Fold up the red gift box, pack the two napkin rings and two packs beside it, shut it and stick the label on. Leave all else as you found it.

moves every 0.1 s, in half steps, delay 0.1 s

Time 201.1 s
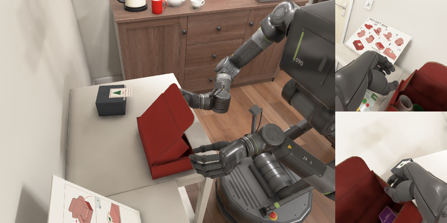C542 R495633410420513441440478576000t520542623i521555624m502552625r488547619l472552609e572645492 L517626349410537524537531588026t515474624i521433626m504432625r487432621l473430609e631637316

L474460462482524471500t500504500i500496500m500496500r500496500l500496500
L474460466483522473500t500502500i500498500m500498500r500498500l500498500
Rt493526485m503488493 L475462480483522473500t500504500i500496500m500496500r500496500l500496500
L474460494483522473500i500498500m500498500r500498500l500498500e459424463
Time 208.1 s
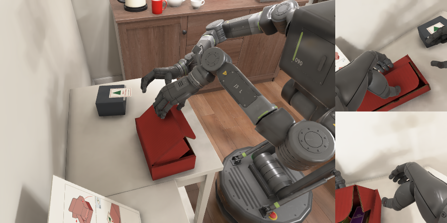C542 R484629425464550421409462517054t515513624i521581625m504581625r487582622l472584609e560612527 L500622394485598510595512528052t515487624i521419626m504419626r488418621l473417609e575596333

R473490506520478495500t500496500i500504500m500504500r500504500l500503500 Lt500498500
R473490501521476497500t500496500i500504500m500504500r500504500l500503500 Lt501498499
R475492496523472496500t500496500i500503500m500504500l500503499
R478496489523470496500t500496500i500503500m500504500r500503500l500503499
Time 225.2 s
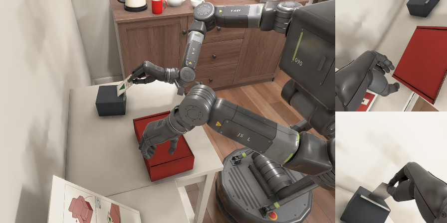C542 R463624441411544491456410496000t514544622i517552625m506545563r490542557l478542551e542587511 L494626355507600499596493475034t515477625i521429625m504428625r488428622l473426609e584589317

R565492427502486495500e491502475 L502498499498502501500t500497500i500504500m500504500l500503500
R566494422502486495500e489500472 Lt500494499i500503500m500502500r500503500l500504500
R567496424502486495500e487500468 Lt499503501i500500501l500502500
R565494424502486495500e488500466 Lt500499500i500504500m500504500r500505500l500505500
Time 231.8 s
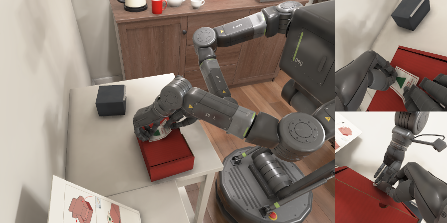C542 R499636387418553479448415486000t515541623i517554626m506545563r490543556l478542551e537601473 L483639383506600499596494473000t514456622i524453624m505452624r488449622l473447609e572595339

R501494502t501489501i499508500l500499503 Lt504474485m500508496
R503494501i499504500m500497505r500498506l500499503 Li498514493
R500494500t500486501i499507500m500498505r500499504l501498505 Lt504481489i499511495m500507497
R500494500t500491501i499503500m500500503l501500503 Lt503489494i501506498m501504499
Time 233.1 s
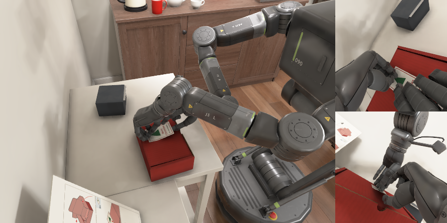C542 R498634387418553479449415486021t515520624i515568625m507543574r490541565l479540559e537601473 L483639383506600499596494473000t513453619i523455624m503452624r488449622l473447609e572595339

Rt500503500 Lt497505501
Lt497505501i503492503
Rt500502500
hold
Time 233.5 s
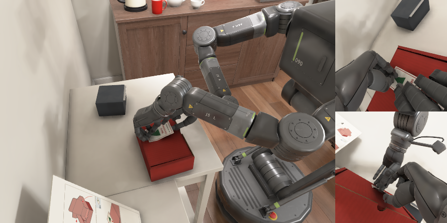C542 R499634387418553479449415486018t515523624i515568625m507543574r490540566l478539560e537601473 L483639383506600499596494473000t513454619i523455624m503452624r488449622l473447609e572595339

hold
Lt497505501
hold
Lm498495503
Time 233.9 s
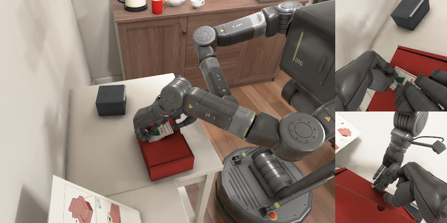C542 R499634387418553479449415486017t515524624i515568625m507544574r490540566l478539560e537601473 L483639383506600499596494473000t513454619i523455624m503452624r488449622l473447609e572595339

hold
R503498501
R508498502
R511498503e499496498
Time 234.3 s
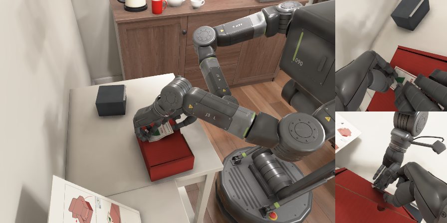C542 R499634387418553479449415486017t515525624i515568625m507544574r490540566l478539560e537601473 L483639383506600499596494473000t513454619i523455624m502453624r488449622l473447609e572595339

R514496504e499496498
R516496505e499496498 Lm498494504
R517496506500500500500
R521496509
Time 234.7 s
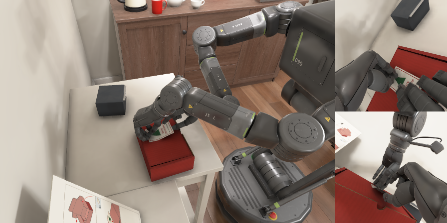C542 R500634388418553479449415487017t516525625i515568625m507544574r490540566l478539560e537600473 L483639383506600499596494473000t513455619i523455624m503453624r488449622l473447609e572595339

R523494512
R520496516
R521494518
R518494515 Lm498493504
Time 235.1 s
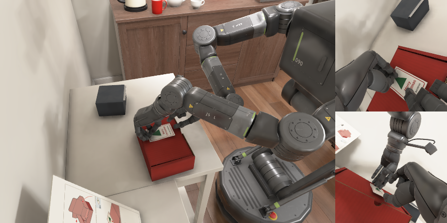C542 R504634390418553479449415487016t515525624i515568625m507544574r490540566l478539560e537600474 L483639383506600499596494473000t513455619i523455624m502453624r488449622l473447609e572595339

hold
hold
hold
hold
R484490541500492491500i500501500e494472556 L513510502503492498500e506502490
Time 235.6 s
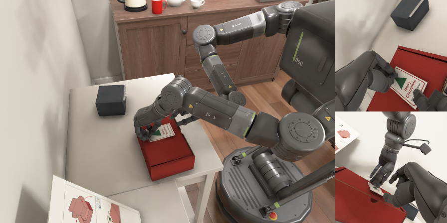C542 R506633392418553479449415487016t515525624i515568625m507544574r490540566l478539560e537600476 L483639383506600499596494473000t513455619i523455624m503453624r488449622l473447609e572595339

R465482581499484482500t500498500i500502500e495446615 L524508510508484498500
R455474608500480475500e506432655 L533508514510480497500
R457476611500480475500t500498500i499502500e524434658 L536510519511478496500i500498501
R457474608500480475500e541434651 L537510516509476495500t499489496i498507498m499499501
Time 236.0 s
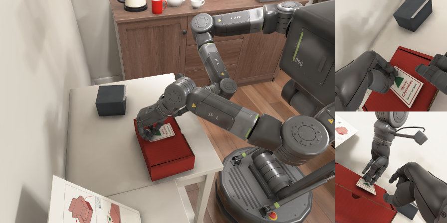C542 R501631404425561472442421482019t515523624i516570625m507544574r490540566l478539560e537592494 L486639384506600503598495480000t512457619i525448626m502450625r488449622l473447609e573595336

R457476607500478475500t500498500i500502500e557436642 L535510517509472495500t501477488i497515494m499502499
R456476602500478475500e566446626 L532510516505468497500t503472483i496517491m499505497
R459478599499480478500e568458606 L533512518503464498500t501484490i497506496m500505498
R476486564498488485500 L533512518501470497500t499501501i500499500m499502500
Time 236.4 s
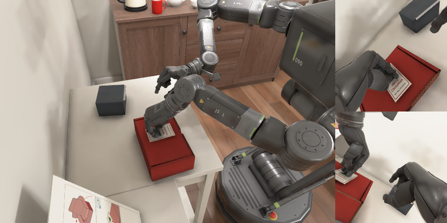C542 R492627425441572463432431473021t515522624i515572625m507544574r490540566l478539560e547580522 L491638388506599510600494499000t512442613i522459622m501449625r488449622l473447609e575597334

L536510519501476497500t499511506i502495502m499499502
R502498499 L537508516501486497500t497518509i501491505m499497503
L537508514i501492504
L527510508i501494502
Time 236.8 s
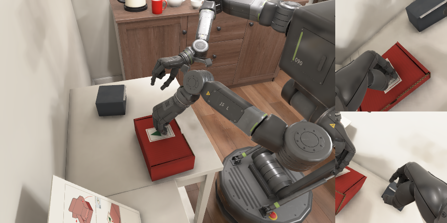C542 R489626433449575459429436470022t515521624i515572625m507544574r490540566l478539560e553577530 L497639392504599511599494515000t512444614i522455623m501449625r488449622l473447609e575599334

hold
Li501498500
Lt497512505i501497500
Li501497500
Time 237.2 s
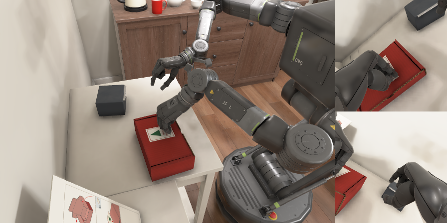C542 R489626433448575459429436470022t515521624i515572625m507544574r490540566l478539560e553577530 L499639393504599511599494516000t512448616i523453625m501450626r488449622l473447609e576599333

Li501497500
Li501496500
R503498496
R504498495 Li502496501
Lt497510504
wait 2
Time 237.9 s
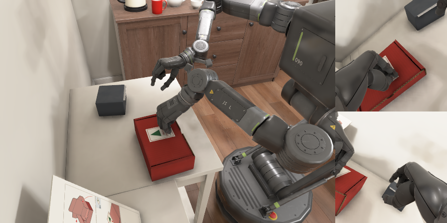C542 R489626432448575459429436470022t515521624i515572625m507544574r490540566l478539560e553577530 L499639393504599511599494516000t512449617i524453625m501450625r488449622l473447609e576599333

L509508491
L506508483m499497502
L494508476
L477506476m499496502
L464504477i502495501
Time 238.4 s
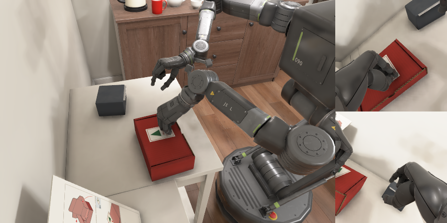C542 R489626433448575459429436470022t515521624i515572625m507544574r490540566l478539560e553577530 L499639391505599511599493515000t513450617i524453625m502452625r488449622l473447609e576599332

L457504480
L454504480
L457504480
L459504479i502495502
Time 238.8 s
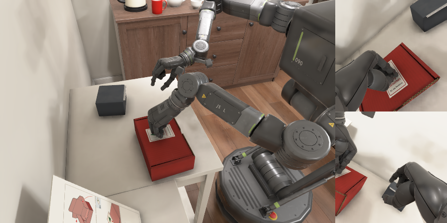C542 R489626433448575459429436470022t515521624i515572625m507544574r490540566l478539560e553577530 L490639387505599511599493516000t513450617i524453625m502452624r488449622l473447609e573597337

R502498499 L460504481i503495502e488488520
L473504485
hold
hold
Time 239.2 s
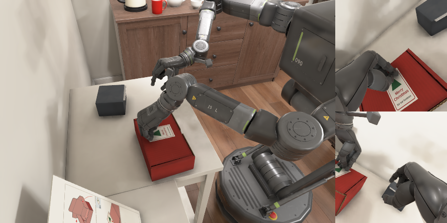C542 R489626433448575459429436470022t515521624i515572625m507544574r490540566l478539560e553577530 L484639385506599511599493516000t514451618i526450626m502453624r488449622l473447609e572595340

Lm499494503
hold
L503496494
L504480491i500498500
L514464481t495508502i500497501l500499500
L527458467t496508502i500495501m499495501r500497500l500497500
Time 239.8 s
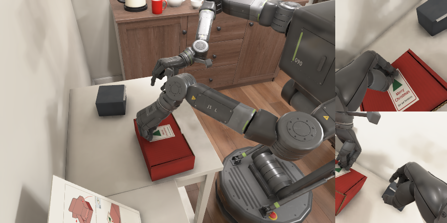C542 R489626433449576459429436470022t515521624i515572625m507544574r490540566l478539560e553577530 L484637384506599511598493516000t511456620i526450625m502448627r488449622l473447609e572594338

L541462454t500510502i500490502m499492501r500492501l500493500
L545466445t502509502i499490501m499490501r500494500l500492500
L547468444i499492500m500493500r500496500l500494500
L545468445t502505501i499493499m500493500r500496500l500494500
